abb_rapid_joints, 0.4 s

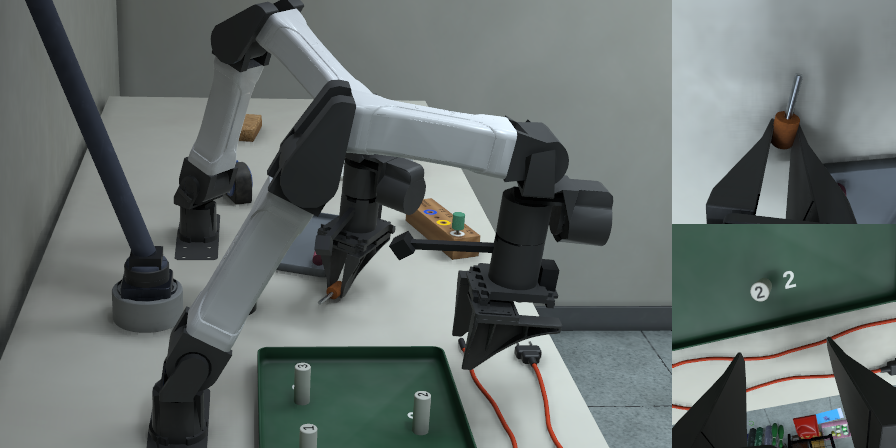R joints 0 28 71 84 88 1, 397 -296 115, -7 3 -100, 3 100 3, 75. L joints 41 18 107 60 92 96, 277 59 18, -5 8 -100, -82 57 8, 19. Camera 136 -1456 744, 8 92 -38, 100 -7 4
T_ROB_R: MoveAbsJ [-0.2,28.5,71.1,84.4,88.4,1.2], vmax, fine, tool0;
T_ROB_R: g_MoveTo 75.0;
T_ROB_L: MoveAbsJ [41.2,18.5,106.7,59.9,91.9,96.3], vmax, fine, tool0;
T_ROB_L: g_MoveTo 18.7;

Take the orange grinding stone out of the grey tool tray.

T_ROB_R: MoveAbsJ [-0.1,28.4,71.3,84.3,88.4,1.2], vmax, fine, tool0;
T_ROB_L: MoveAbsJ [41.2,18.9,107.3,59.2,91.8,96.2], vmax, fine, tool0;
T_ROB_L: g_MoveTo 37.7;
